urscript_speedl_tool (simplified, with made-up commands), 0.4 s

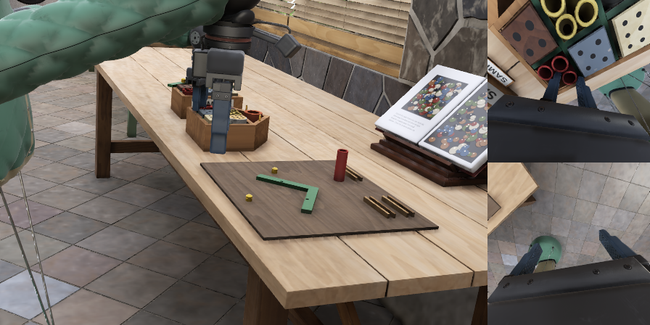R -12 233 869, 0 100 0, -1 0 -100, 110. L -97 434 1910, 0 100 0, -44 0 -90, 31. Camera 1310, 3 30 95, 100 -9 0

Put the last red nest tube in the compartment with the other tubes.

right: speedl(in_tool([-0.001, 0.000, -0.001, 0.00, 0.00, 0.00]), a=5)
right: rq_move(0)
left: speedl(in_tool([0.106, 0.028, -0.071, 0.00, 0.00, 0.00]), a=5)
left: rq_move(153)
